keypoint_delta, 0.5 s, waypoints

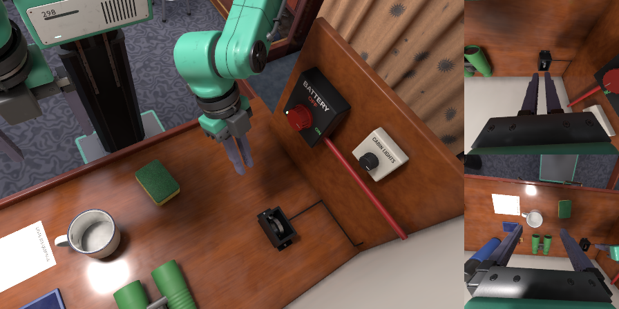R -194 390 212, 0 100 0, 86 0 52, 80. L 94 526 257, 40 87 -31, 70 -7 71, 12. Camera 1576, 12 88 46, 99 -13 0

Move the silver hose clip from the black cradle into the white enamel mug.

R501500500 L599644475501456416491452428
